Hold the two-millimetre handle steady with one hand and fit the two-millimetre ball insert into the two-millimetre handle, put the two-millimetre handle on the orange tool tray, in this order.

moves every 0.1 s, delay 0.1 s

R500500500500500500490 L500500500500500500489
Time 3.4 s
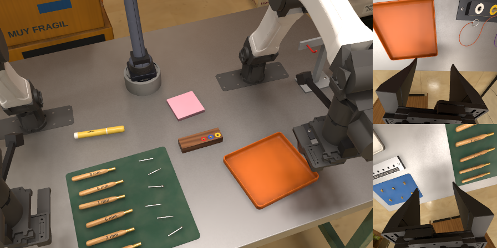C550 R426666336502600501596498527075 L566668377498600500596502529075

R502504500501503499500 L495498498497503501500
R505511499502508498482 L488494495493507502482
R509511499502515496500 L479494492490513503500
R514508500501522493491 L469494489487520505489
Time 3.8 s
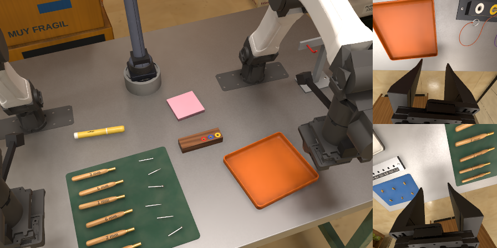C550 R426667336502600501597498525055 L566668377498600499596502527052

R518505500501527491500 L461494486485525506500
R520503499500530490490 L458495484484527507489
R522500498499532490500 L458497483483528507500
R524498498498532490490 L459498484484528508488
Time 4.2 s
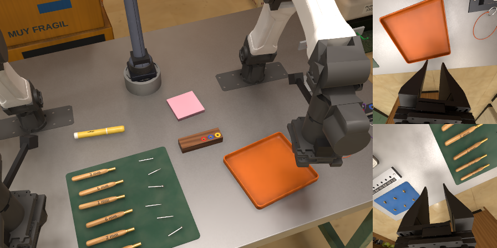C550 R429669337507600502600493505036 L555668375492599492599508507030

R525496499498533490500 L458497483483528508500
R526495499498533489500 L457495482483529508500
R527495498498533489500 L456496482483529508500
R528497498498533489500 L456498483484529508500
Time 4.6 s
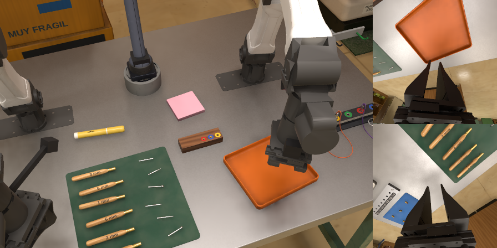C550 R435670339514599502596487475026 L543670371482597484597514478018

R529499498499532489500 L457500484485529508500
R529500498499532489500 L457502485486528509500
R530499497499532489500 L456502484486529509500
R531498497499532489500 L456502484485529509500
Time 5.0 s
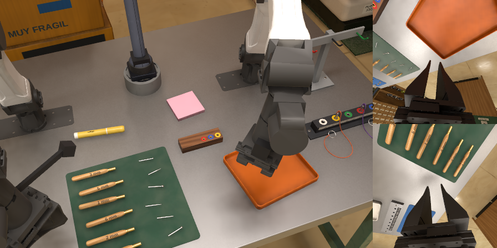C550 R441673340520598500584483449026 L531671368472594481587517454018

R530497496498532489500 L455502484486529509500
R528497494498532490500 L455504484486529509500
R526499493499533490500 L455505484487529509500
R525502492499533491500 L455508484487529508500
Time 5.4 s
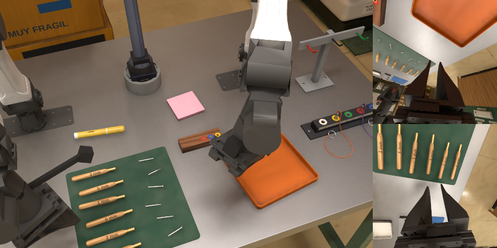C550 R446675341524597496566480428026 L520671364460589478572515432018

R524505492499532491500 L455509484488529508500
R523508492497529492500 L454509484488529508500
R521516493497524494500 L454507483487529509500
R518527493499517497500 L453503483486529509500
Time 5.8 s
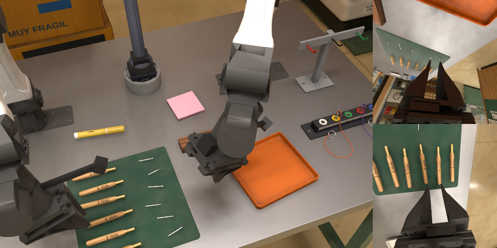C550 R451679342526596493547480414026 L510673363452585481554513417018

R514529492500512499500 L453500482485528509500
R510525491 L453501482485528509500
R506521492 L455508485487527509500
L458519489490524508500
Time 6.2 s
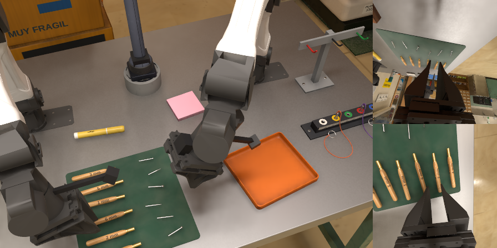C550 R455684341528596490538480410026 L498674361442581486532507406018

R501512497 L465526491493518505500
L474528491495510503500
L481524491496505501500
L487520492
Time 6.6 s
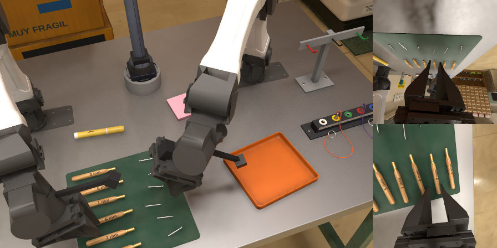C550 R455685340528595489536479409026 L489679359438578491517502402018

hold
L495518499
hold
hold
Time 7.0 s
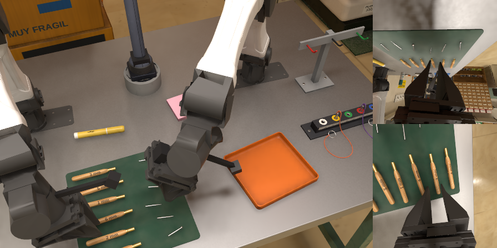C550 R455685340528595489536479409026 L488680357437577489517499401018

R500511500
R502516501501498501500
R504522501501496500500
R504525501
R504525501500496499500
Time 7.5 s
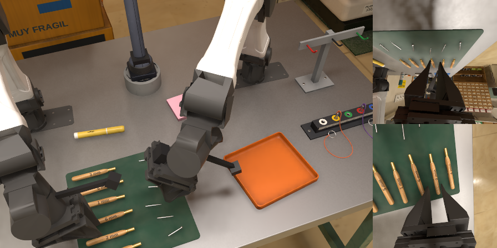C550 R455686340528595489536479409026 L488680357437577488517499401018

R505521501500496499500
R505517500
R506514500
R505514501
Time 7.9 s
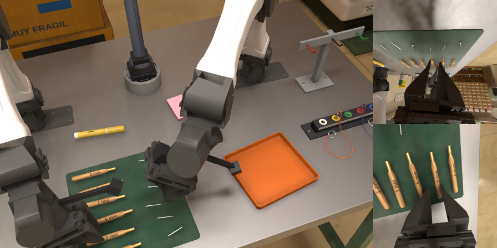C550 R456691340528596490538480410026 L488680357437577488517499401018

R504515504501497499500
R504516505
R503516506503497500500
hold
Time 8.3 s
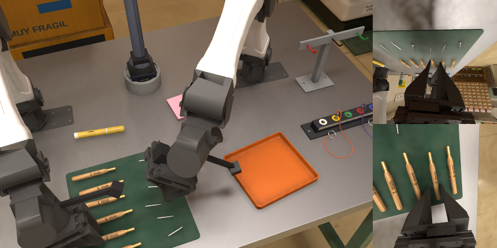C550 R456692339528595490539479410026 L488680357437577488517499401018

hold
R503515506503498500489
hold
L498515503
R502514506503498500500
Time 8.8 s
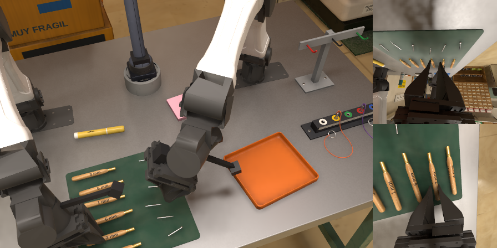C550 R456692339529595489539478410015 L488680357437577488517499401018

R502514506503498500485
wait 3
R502512506502498500500
R503504504500498499500
R503494502498498498500 L497515503503500499500
R498478499497498498500 L491517505505500502500
R494462497496498498500 L484520507508499504500
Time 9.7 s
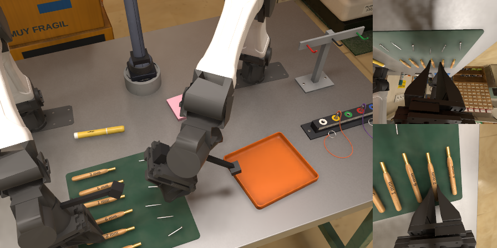C550 R456692339529595489539478410010 L488680357437577488517499401018

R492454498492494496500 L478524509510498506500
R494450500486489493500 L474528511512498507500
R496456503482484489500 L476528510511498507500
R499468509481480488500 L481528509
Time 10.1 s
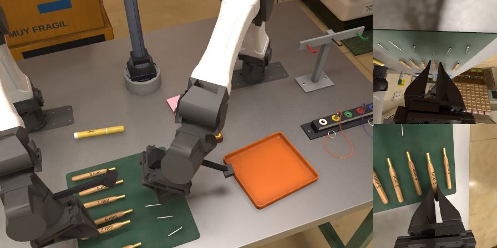C550 R454683338532594484541471414010 L484684358435575492518505402018

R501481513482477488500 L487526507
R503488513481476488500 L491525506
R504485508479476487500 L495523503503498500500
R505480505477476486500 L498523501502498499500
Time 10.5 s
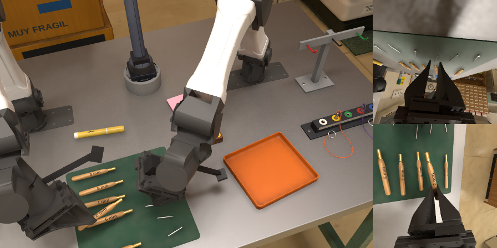C550 R453679343544587479553455428010 L481689359433574494519509402018

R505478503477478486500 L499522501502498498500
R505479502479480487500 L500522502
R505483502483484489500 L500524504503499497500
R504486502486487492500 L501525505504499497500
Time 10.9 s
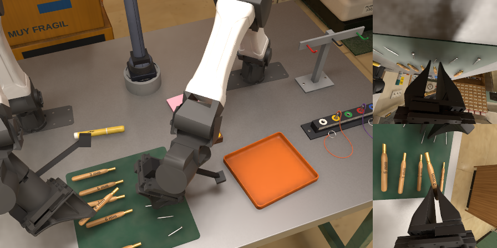C550 R453676344555580474558442444010 L481690359432573493520509402018

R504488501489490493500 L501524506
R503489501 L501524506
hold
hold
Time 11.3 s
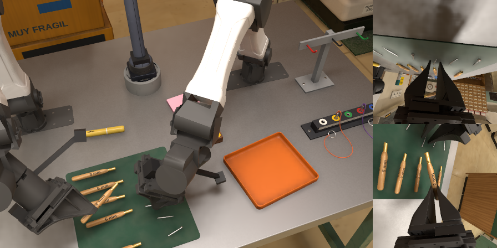C550 R454674344561575474560435453010 L481690359432573493520509402018

hold
R500493500495498497500
hold
R500493500
L501522505504499497494
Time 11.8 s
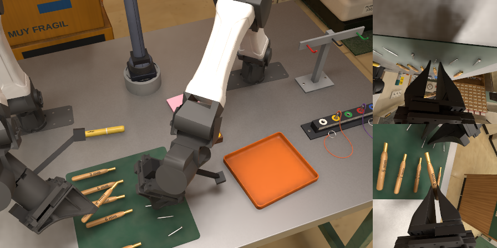C550 R454674344561575474560435454010 L481690359432573493520509402018

L499512503501499498500
L498502501499499499483
L498500502
L500501504
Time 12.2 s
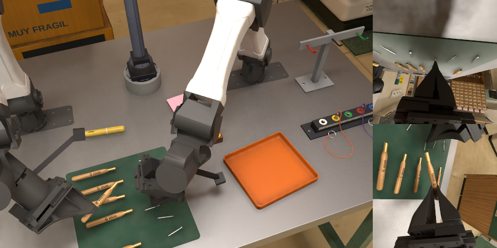C550 R454674344561575474560435454010 L480688357431572490520506402000

L505489504502498498500
L509471502501496499500
L508462507502489499500
L504455512501483500500
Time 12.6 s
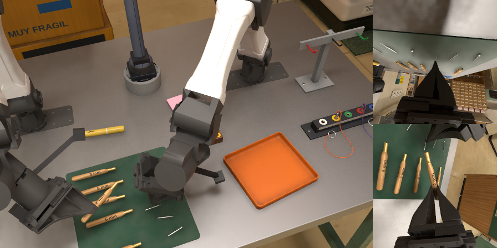C550 R454674344561575474560435454010 L481688358432573492520508402000

L499452514499477502500
R501493500496499498500 L499460520500472502500
R505494504496500499500 L496473522502470502500
R509495508497502500500 L495483520504469502500
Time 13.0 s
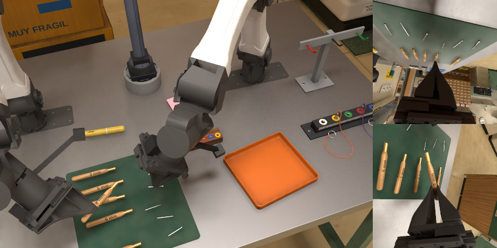C550 R454674345561575474560435454010 L481676364433572481536509407000

R515496514498502500500 L496486517504467502500
R518496516499502499500 L498484514504467502500
R517496514 L498481510502469503500
R513496510498503498500 L497480506500472503500
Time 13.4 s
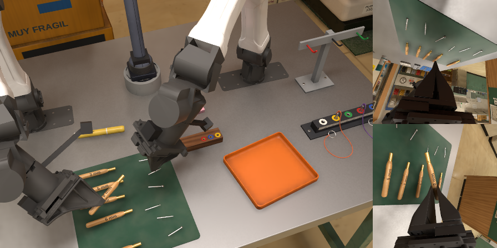C550 R459674349562575475561435455010 L480674371440574470558515420000

R509496505498504498500 L497490502502477500500
R506496502 L497501499505482498500
L496506497505486497500
L496505495
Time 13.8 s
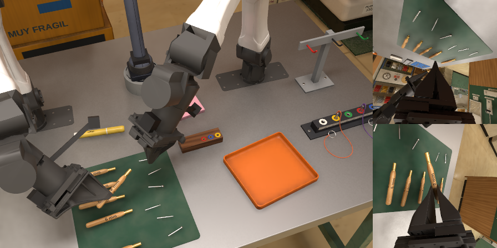C550 R461674352562574476559435453010 L478672373446575462572517432000

L495504494
hold
R501496499
hold
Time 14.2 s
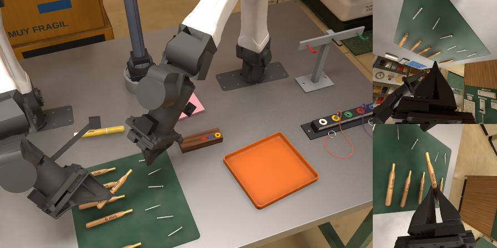C550 R461674352562574475559435452010 L478672372449576460575518437000

R500496498
R495498494499500500500
R489500489501499501500
R486500486502499501500
R487499486 L498503497501499499510
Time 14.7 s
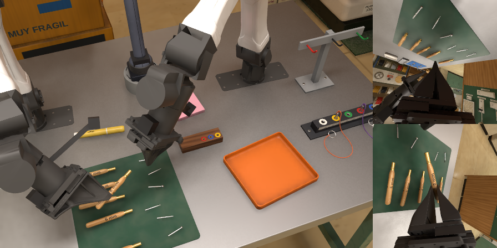C550 R460674351562574474559435452010 L478672372449576460576518437000

L498504490499503500507
L498506483497508501500
L501512478496514501505
L502516476496520501507
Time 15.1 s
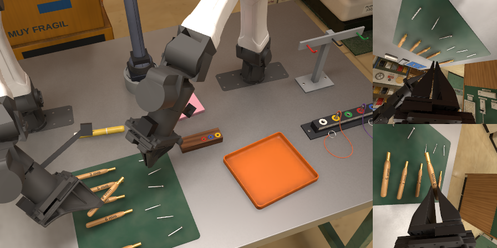C550 R457674347561575474559435452010 L478674371448576461575517436004

L504518474495524501500
L502517474494526501504
L501516476494528501500
L500515479494527501504
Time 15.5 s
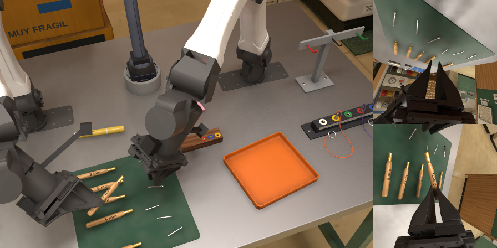C550 R457674348561575475560436452010 L481680364443576468563515424015

L501516484495525501500
L501518489497522500500
L501521494499517500500
L500523495500513500500
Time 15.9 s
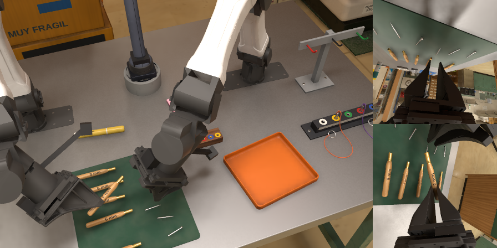C550 R457674348561575475560436452010 L481684359438574476547510412019

L499522497
L499520498
L499518498
L499516498
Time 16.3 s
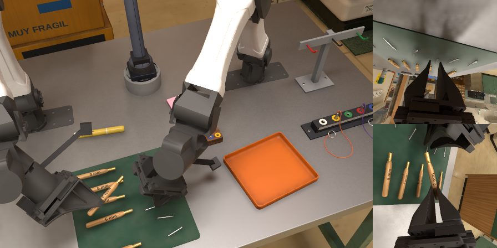C550 R457674348561575475560436452010 L482689359437575481540511409019

L499516499
L500518500
L501521502502501500500
L501523503
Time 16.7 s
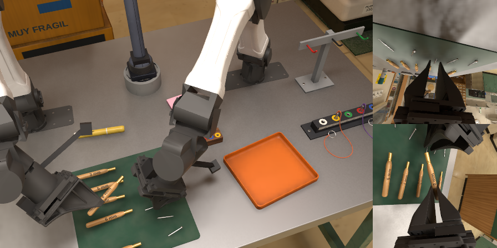C550 R457674348561575475560436452010 L481690358436574480540509409019

L501521503504501500500
hold
L501520503
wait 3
L501519503
L501521504
L501523504504501499500
hold
hold
L502521504
L502519503503501499500
L502520503
L502522504504501499500
hold
hold
L500499500500499502500
L499481497496498504500
L499490497498498503500
L500503499501498502500
L500507499
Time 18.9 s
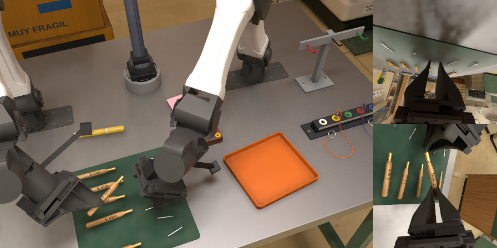C550 R457674348561575475559436452010 L481690358436574480540510409019

L500508500
L500510501502498501500
L500512502
L501514503504499500500
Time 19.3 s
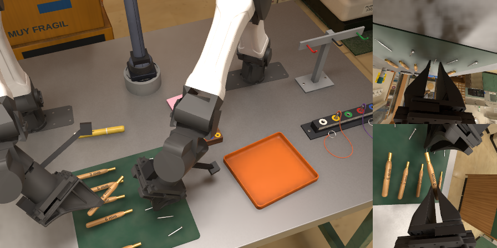C550 R457674348561575475559436452010 L481690357435573479540510409019

L501516504
L502518504505499500500
L502520504505499499500
L502521505
L502522505506499499500
hold
L502522505
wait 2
L501510503503499500500
L500499501500499501481
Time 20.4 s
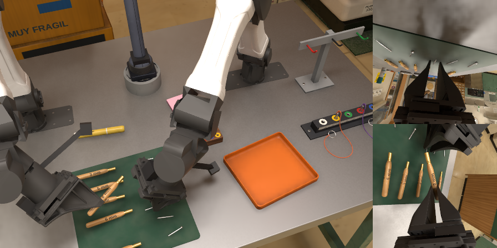C550 R457674348561575475559436452010 L481690357435573479541510409019

L500497500
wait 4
L501479500498500502500
L501460501497500502500
L501450508498495502500
